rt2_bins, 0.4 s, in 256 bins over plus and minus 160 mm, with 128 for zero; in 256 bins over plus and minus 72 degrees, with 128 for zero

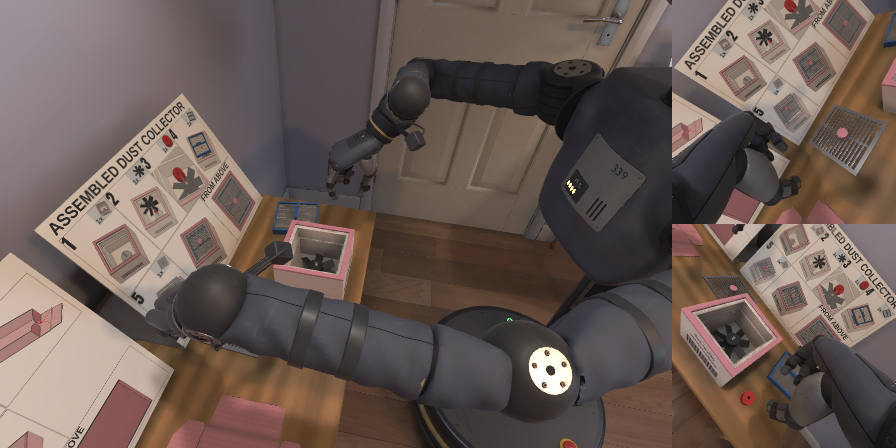R 508 -147 879, 0 0 -100, 100 10 0, 22, tips 15 21 124, 15 73 125, 6 43 75, -10 40 66, -21 39 60. L 752 149 867, 0 0 -100, -70 71 0, 23, tips 15 -21 124, 15 -73 125, 7 -44 74, -10 -40 66, -22 -39 59. Camera 601 462 1383, -8 -71 -69, -100 8 3

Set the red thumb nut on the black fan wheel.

0 127 128 123 128 128 128 195 128 128 128 128 128 128 128 128 128 128 128 128 128 128 128 128 128 128 128 128 128 195 128 128 128 128 128 128 128 128 128 128 128 128 128 128 128
